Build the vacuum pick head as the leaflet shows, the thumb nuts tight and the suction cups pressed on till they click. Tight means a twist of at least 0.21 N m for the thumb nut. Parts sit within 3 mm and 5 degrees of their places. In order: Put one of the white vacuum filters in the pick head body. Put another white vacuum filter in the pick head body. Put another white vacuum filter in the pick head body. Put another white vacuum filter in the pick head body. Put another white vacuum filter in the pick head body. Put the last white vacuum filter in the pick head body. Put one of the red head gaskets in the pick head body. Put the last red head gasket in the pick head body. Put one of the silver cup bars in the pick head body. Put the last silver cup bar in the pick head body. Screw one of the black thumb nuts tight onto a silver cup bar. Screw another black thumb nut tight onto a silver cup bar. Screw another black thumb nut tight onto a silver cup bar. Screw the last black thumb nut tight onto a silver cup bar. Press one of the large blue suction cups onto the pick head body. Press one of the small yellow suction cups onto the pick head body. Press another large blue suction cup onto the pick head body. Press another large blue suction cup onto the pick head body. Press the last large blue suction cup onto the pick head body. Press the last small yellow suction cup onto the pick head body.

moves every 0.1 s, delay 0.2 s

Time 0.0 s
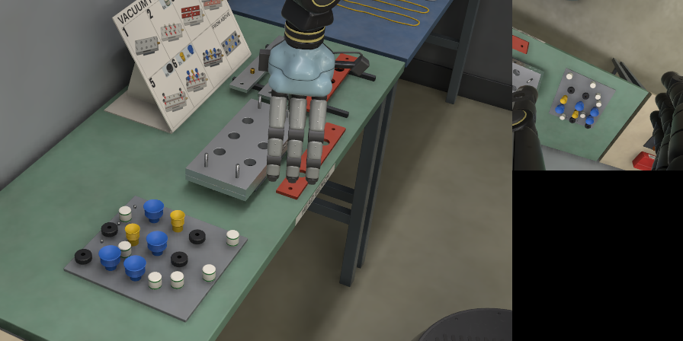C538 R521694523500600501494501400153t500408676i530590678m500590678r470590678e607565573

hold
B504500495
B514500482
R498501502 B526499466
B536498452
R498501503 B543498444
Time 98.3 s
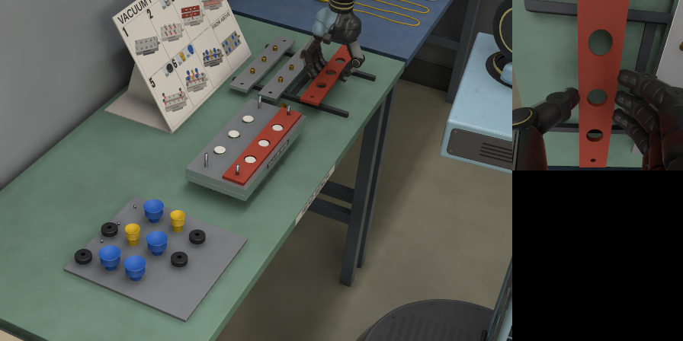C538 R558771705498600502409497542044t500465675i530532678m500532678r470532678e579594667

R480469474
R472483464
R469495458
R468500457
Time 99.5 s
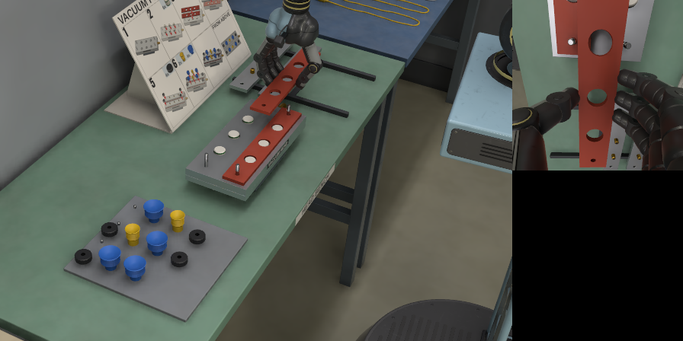C538 R526753662497600502410497543044t500465675i530532678m500532678r470532678e563579626

R468500457
R468500458500501500500
R470500459
R474499465
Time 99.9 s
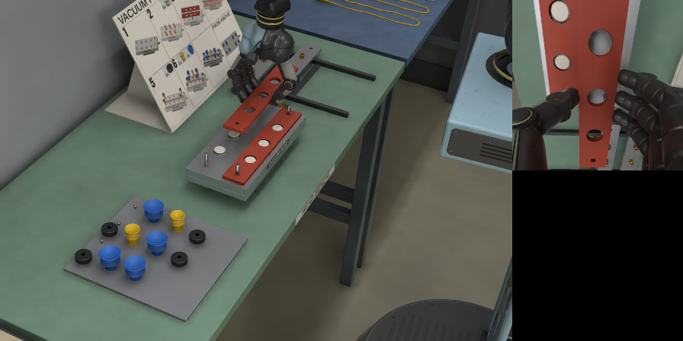C538 R511753643497600502410497543044t500465675i530532678m500532678r470532678e556581610

R480500473
R486505483
R493510491
R497507496
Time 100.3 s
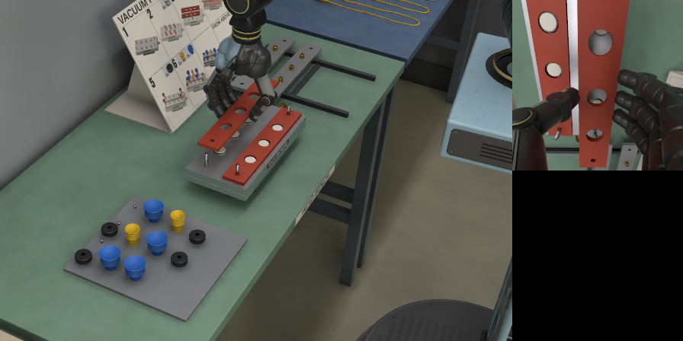C538 R499754627498600502410497544044t500465675i530532678m500532678r470532678e550584597

hold
hold
hold
hold
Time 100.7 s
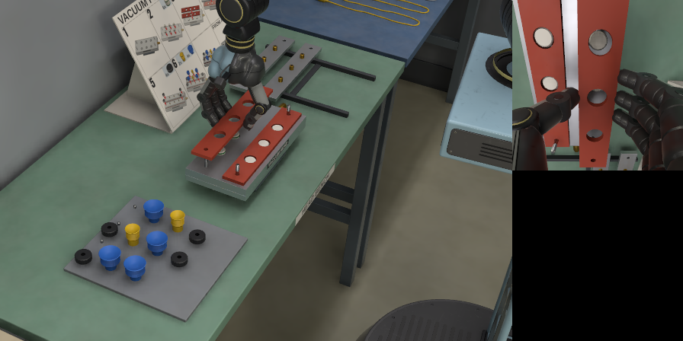C538 R498756625497600502410497543044t500465675i530532678m500532678r470532678e549585597

R501501500499500501500
R502503501
R502504501
R501504500
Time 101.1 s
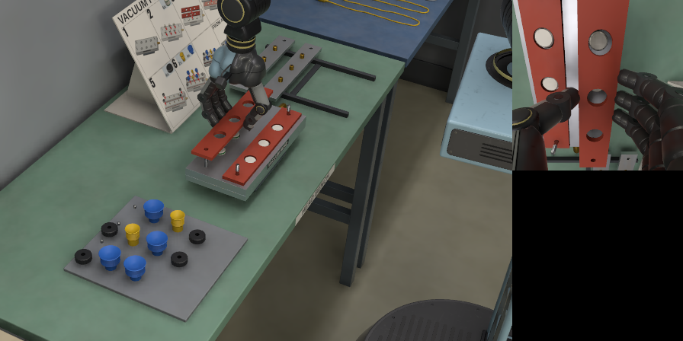C538 R498757625497600501410496544044t500465675i530532678m500532678r470532678e549585598

R500504500
R500505500
R500505500
R500505500
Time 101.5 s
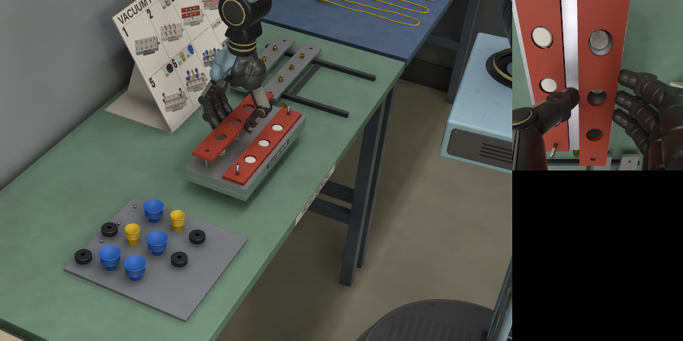C538 R498759625497600501410496544044t500465675i530532678m500532678r470532678e547587600

R501505500
R501505500
R500505500
R500505500
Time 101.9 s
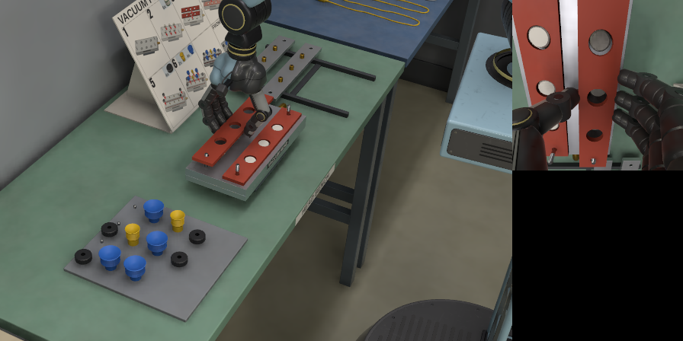C538 R498761625496600501410496544044t500465675i530532678m500532678r470532678e546588600

R500505500
R500504500
hold
R500499500
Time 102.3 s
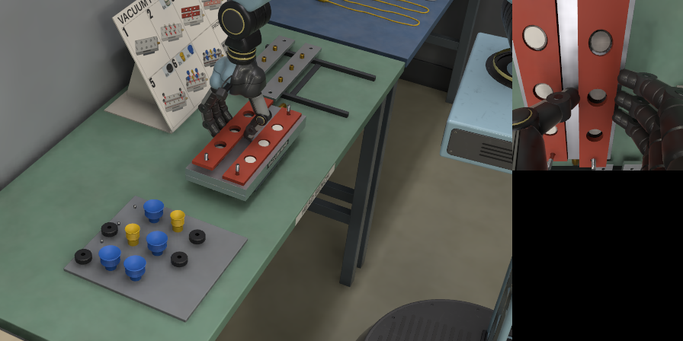C538 R498764625497600501410496544044t500465675i530532678m500532678r470532678e545590601

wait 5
Rt500511498m500494498r500495499
Rt500504499i500497499m500497499r500498499
R500499500t500500499i500501500m500501500r500501500
R500498500t500499500
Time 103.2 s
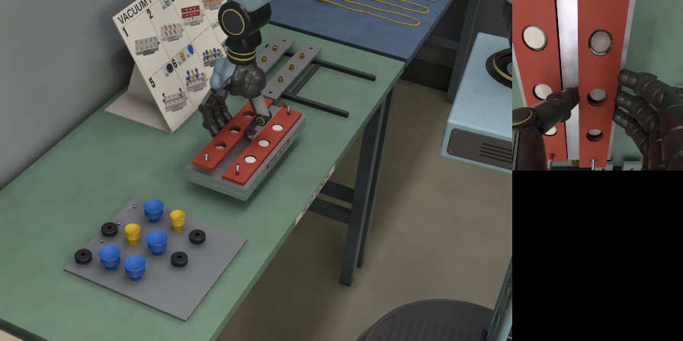C538 R498764625496600501410496544044t500465676i530532678m500532678r470532678e545590601

Ri500501500m500501500r500501500
Rt500499500i500501500m500501500r500501500
Rt500499500i500502500m500502500r500502500
Rt500495500i500507500m500506500r500506500
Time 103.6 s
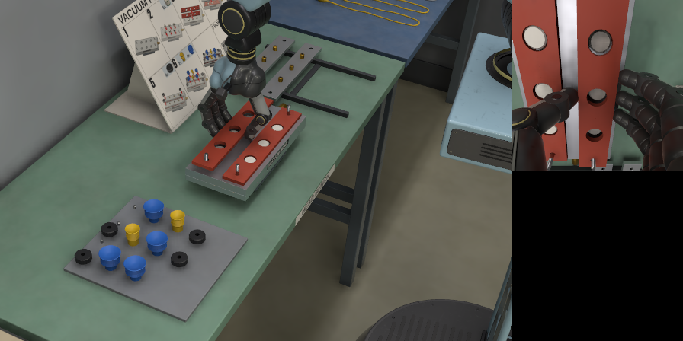C538 R498763625496600501410496544048t500463676i530534678m500534678r470534678e545590601

Rt500495500i500506500m500506500r500506500
hold
R501499500t500498500i500501500m500501500r500501500
R501493500i500499500
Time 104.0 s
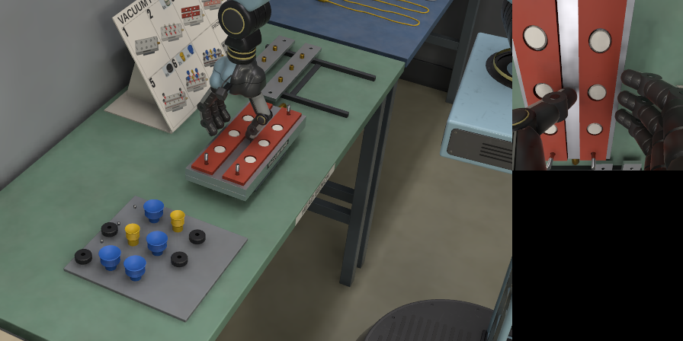C538 R498763625496600501410496544056t500460676i530539678m500538678r470538678e545590601

R501485501
R501476506
R502472514
R505479531
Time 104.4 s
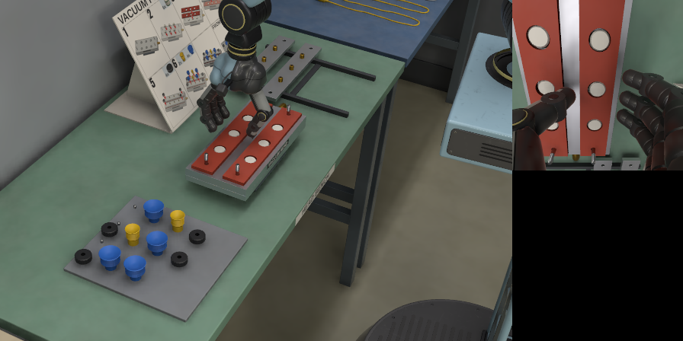C538 R498760625496600501410496543058t500458676i530540678m500540678r470540678e547587600

R508490546
R509498555
R509500556
R509500554
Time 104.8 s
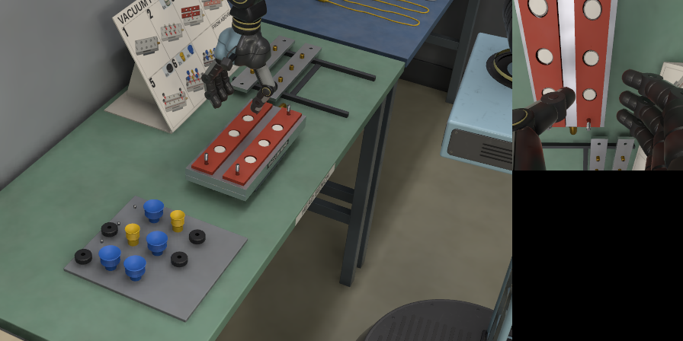C538 R500751638496600501410496544058t500458676i530539678m500540678r470540678e553582606

R509500554
R510500555
R509499556e503508528
R509500555e502510527
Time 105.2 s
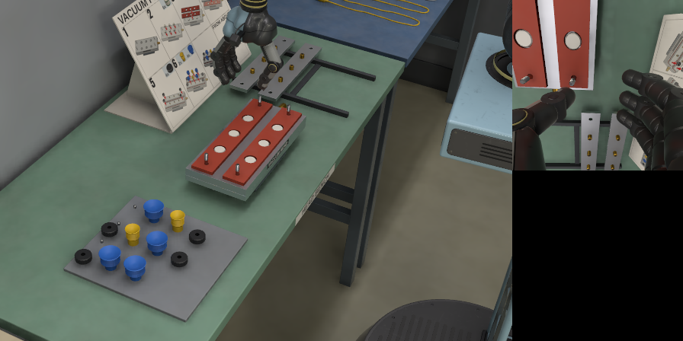C538 R505751662497600501410497543058t500458676i530539678m500540678r470540678e555584622

R509501554e504511530
R509500554e506511531
R509500555500501500500e506512530
R509501554e505514530
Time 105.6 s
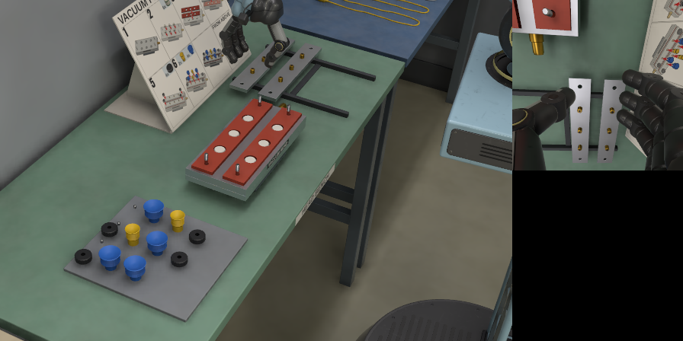C538 R509751689497600501410497543058t500458676i530539678m500540678r470540678e558590638

R509504553e504516530
R508516549501500500500e501522532
R507529541
R504535526
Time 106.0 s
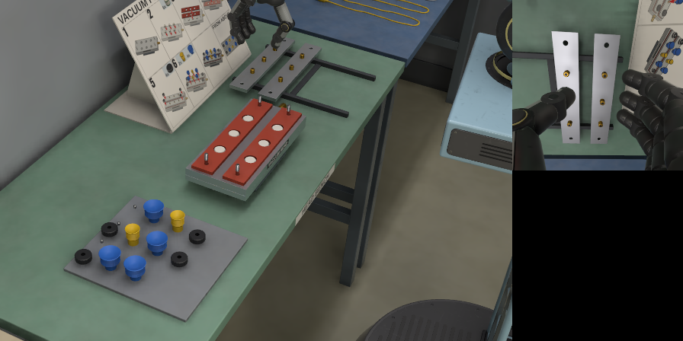C538 R513752710497600500410497544058t500458676i530539678m500540678r470540678e559595649

R502534513
R500526504
R500517500
R500508500
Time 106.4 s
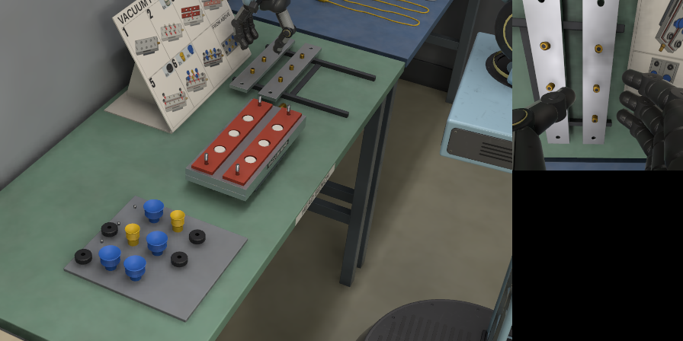C538 R515766723498600500410498544058t500458676i530539678m500540678r470540678e557607660

hold
hold
hold
R501505502
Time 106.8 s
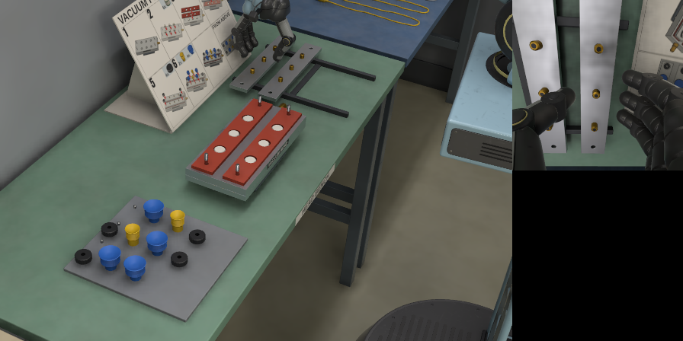C538 R515770723497600501410497544058t500458676i530539678m500540678r470540678e556610662

R502511504
R502516504
R501516504
R501513502
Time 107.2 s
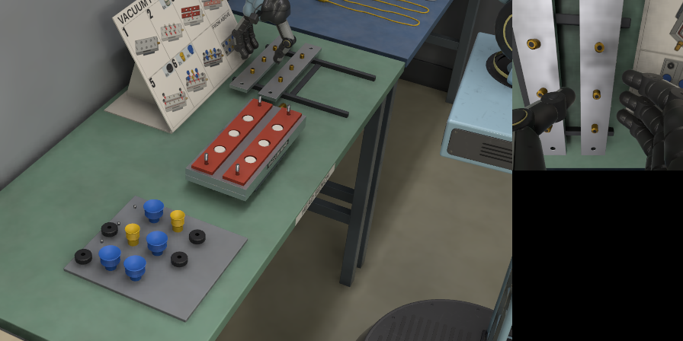C538 R516773724497600501410497544058t500458676i530539678m500540678r470540678e556612663

R501509501
hold
hold
R500500500
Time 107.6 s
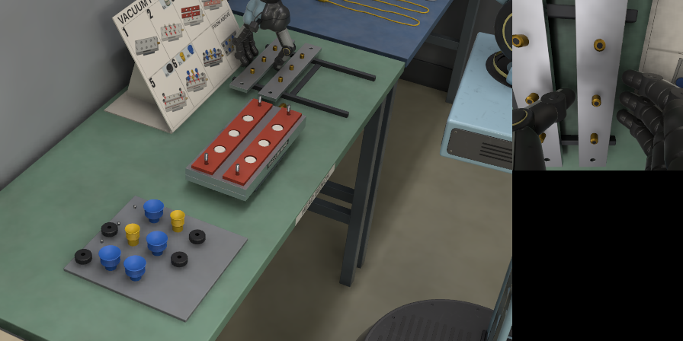C538 R516779725497600501410497544058t500458676i530539678m500540678r470540678e555617666

hold
Rt500501500i500498500m500498500r500498500
Rt500505500i500494500m500495500r500495500
Rt500508500m500491500r500492500
Rt500510500i500494500m500495500r500495500
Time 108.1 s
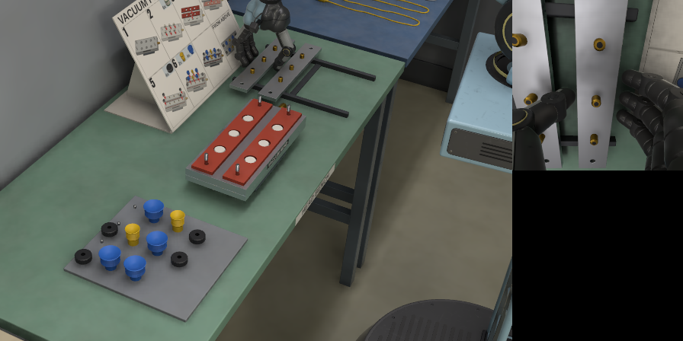C538 R516779725497600501410497544057t500459676i530538678m500539678r470539678e555617666

Rt500499500i500494500m500495500r500495500
Rt500502500i500499500m500498500r500499500
Rt500507498i500497499m500495499r500496499
Rt500514496i500495498m500494498r500495498
Rt500515496i500494498m500493498r500494498
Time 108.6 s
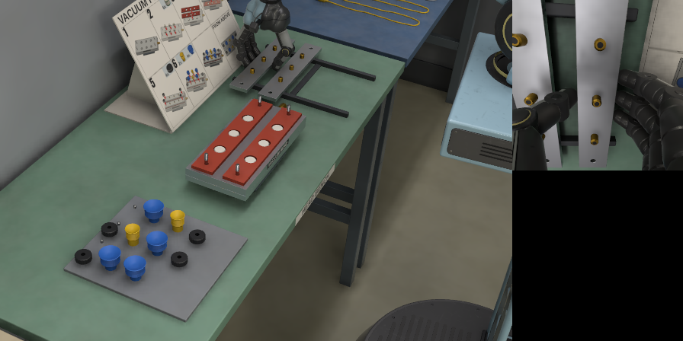C538 R516779725497600501410497544048t500462676i530533679m500533678r470533678e555617666

Rt500515496i500493498m500493498r500493498
Rt500514497r500493499
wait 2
R500495500
R500489500
R500480500
R501471499
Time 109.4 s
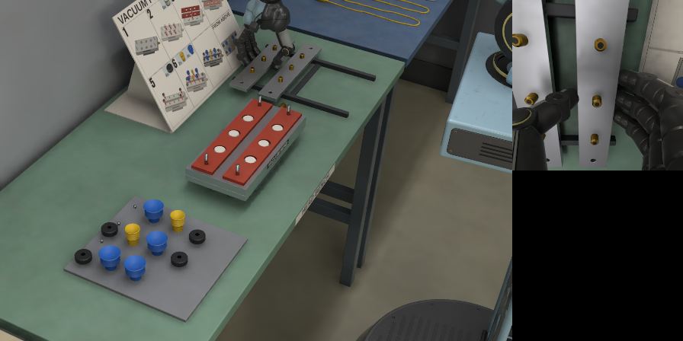C538 R516778725497600501410497544045t500464676i530532678m500532678r470532678e555616666

R500461500
R500456498
R500459485
R500467469
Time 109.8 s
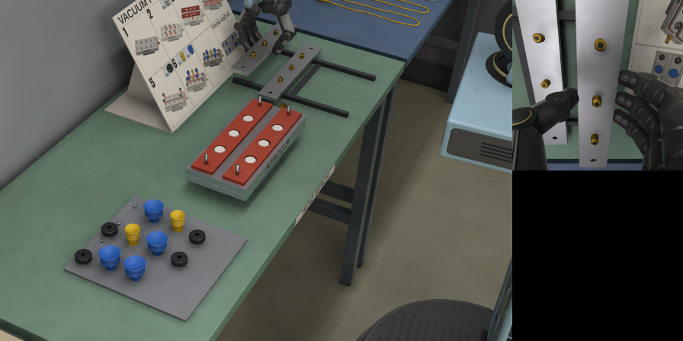C538 R516764725497600502410497544045t500464676i530532678m500532678r470532678e558608662

R499481456e499476469
R499493450
R499498448
R500498448
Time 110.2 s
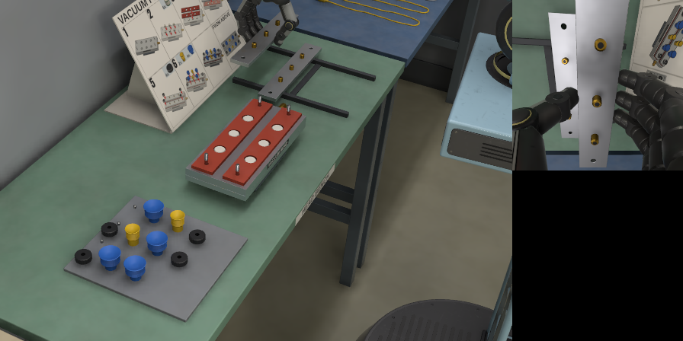C538 R516753710497600501410497544045t500464676i530532678m500532678r470532678e561595651

R501498448
R500499448
R499499448
R499499447
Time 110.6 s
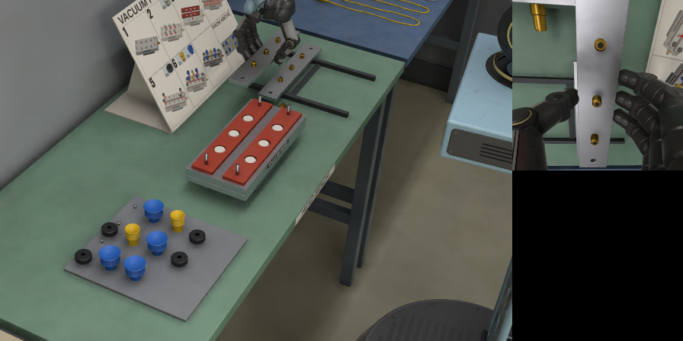C538 R515753688497600502410496544045t500464676i530532678m500532678r470532678e560588639

R500499447
R500498448
R500498448
R500499448
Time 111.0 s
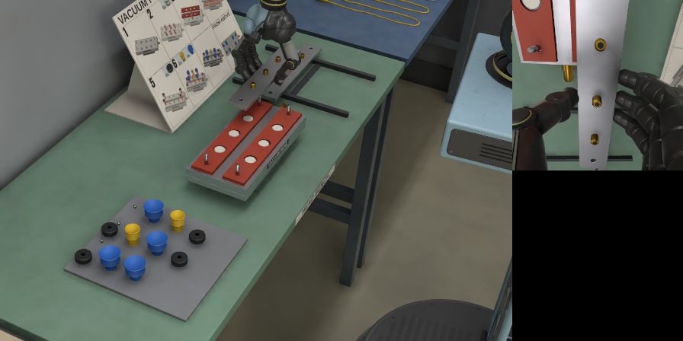C538 R515753664497600502410497544045t500464676i530532678m500532678r470532678e559583627

R500499448
R500499448
R499498449
R499498451
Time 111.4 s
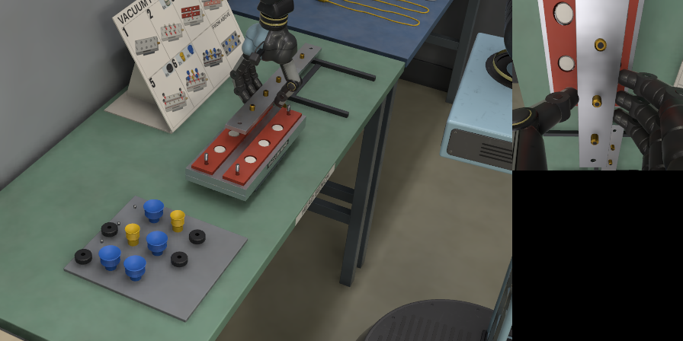C538 R515753642497600502410497544045t500464676i530532678m500532678r470532678e558580613

R500499457
R500501466e497499475
R501505479e495503485
R501508489
